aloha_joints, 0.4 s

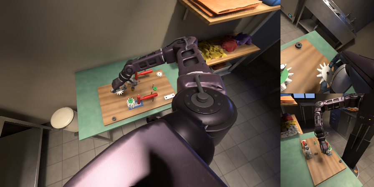R joints 67 56 -100 101 92 -31 -36, 439 -146 138, 1 -1 -100, 32 95 -1, 24, tips 13 14 90, 13 65 91, 5 37 58, -9 34 52, -18 33 47. Torso joints 809. Base. Head -39 62. Camera 101 -44 711, 37 -30 -88, -64 -77 0
[1.169, 0.970, -1.747, 1.758, 1.610, -0.550, -0.630, 0.30, 0.013, 0.014, 0.090, 0.013, 0.065, 0.091, 0.005, 0.037, 0.058, -0.009, 0.034, 0.052, -0.018, 0.033, 0.047, 0.809, 0.000, 0.000, 0.000, -0.688, 1.075]

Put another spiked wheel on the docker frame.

[1.170, 1.099, -1.684, 1.917, 1.861, -0.858, -1.206, 0.27, 0.013, 0.016, 0.090, 0.013, 0.063, 0.091, 0.005, 0.037, 0.058, -0.009, 0.034, 0.051, -0.018, 0.033, 0.047, 0.809, 0.000, 0.000, 0.000, -0.688, 1.075]
